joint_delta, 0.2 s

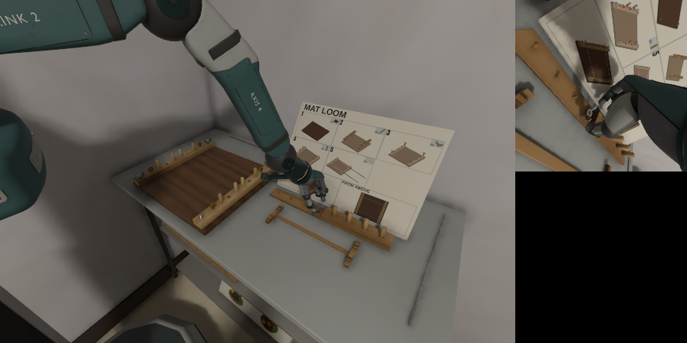R joints 19 76 79 -17 -33, 674 -216 38, 5 -36 -93, 99 12 0, 28, tips 15 17 124, 15 77 125, 6 44 74. Torso joints 797. Base. Camera 194 -486 526, 55 61 -57, 73 -69 -4

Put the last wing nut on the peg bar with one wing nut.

R500518486496500500t500500500i500500500m500500500 B500500500
